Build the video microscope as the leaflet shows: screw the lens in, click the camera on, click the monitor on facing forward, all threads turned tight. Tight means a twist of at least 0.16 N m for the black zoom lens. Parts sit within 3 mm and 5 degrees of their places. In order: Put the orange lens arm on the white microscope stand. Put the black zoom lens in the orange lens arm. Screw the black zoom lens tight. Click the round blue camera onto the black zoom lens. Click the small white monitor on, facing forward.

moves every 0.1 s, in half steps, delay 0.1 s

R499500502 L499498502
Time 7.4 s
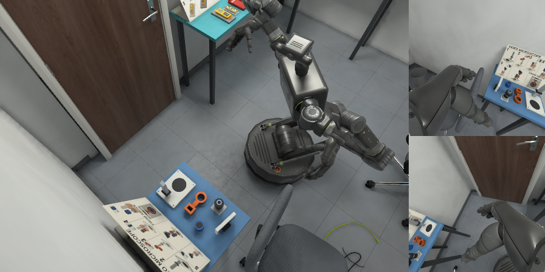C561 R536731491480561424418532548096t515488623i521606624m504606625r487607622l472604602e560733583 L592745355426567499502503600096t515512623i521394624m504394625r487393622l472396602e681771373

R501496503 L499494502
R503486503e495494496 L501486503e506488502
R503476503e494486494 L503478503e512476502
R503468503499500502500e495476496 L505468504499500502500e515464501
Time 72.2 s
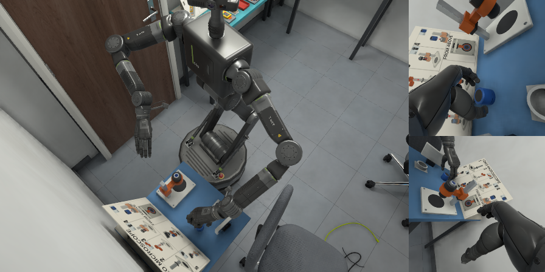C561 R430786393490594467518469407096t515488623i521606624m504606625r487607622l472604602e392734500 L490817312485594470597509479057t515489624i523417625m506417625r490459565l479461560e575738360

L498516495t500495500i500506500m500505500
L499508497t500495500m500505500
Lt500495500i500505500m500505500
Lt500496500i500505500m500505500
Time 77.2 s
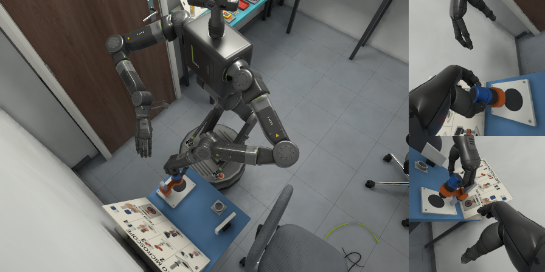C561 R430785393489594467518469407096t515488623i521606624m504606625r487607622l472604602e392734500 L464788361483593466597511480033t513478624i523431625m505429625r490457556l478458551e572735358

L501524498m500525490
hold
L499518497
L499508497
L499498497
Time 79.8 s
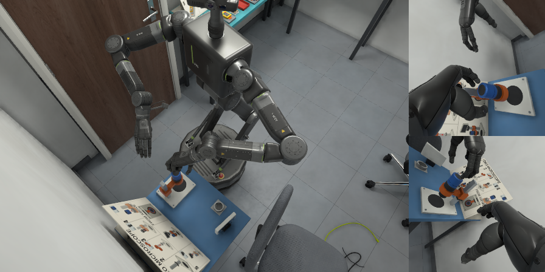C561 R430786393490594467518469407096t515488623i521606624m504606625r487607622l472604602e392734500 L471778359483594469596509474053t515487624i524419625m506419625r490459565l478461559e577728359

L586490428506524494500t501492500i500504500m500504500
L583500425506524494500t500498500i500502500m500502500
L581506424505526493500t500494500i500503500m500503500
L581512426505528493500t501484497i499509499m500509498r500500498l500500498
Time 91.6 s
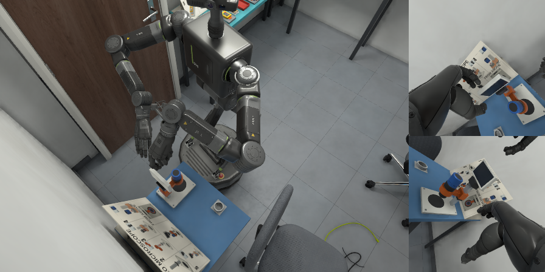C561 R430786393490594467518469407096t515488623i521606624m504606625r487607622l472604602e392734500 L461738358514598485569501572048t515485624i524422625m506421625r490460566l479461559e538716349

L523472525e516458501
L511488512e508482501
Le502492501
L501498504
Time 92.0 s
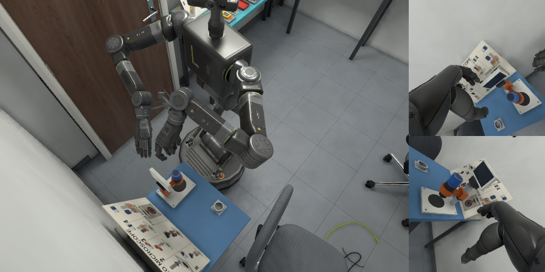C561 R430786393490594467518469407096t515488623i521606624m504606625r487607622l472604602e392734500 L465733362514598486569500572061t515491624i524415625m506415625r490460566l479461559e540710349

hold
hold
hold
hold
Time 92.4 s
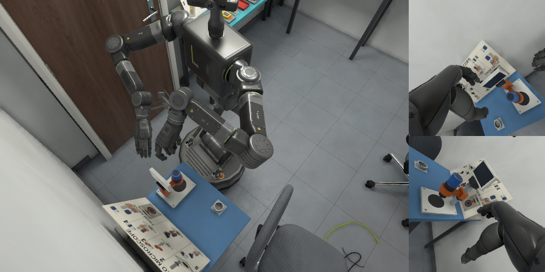C561 R430786393490594467518469407096t515488623i521606624m504606625r487607622l472604602e392734500 L465733362514598486569500572062t515492624i524415625m506415625r490460566l479461559e540710349

hold
hold
hold
hold
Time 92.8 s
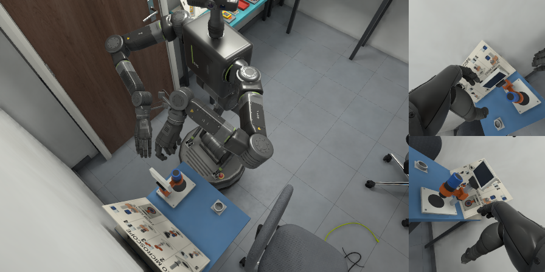C561 R430786393490594467518469407096t515488623i521606624m504606625r487607622l472604602e392734500 L465733362514598486569500572062t515492624i524415625m506415625r490460566l479461559e540710349

done
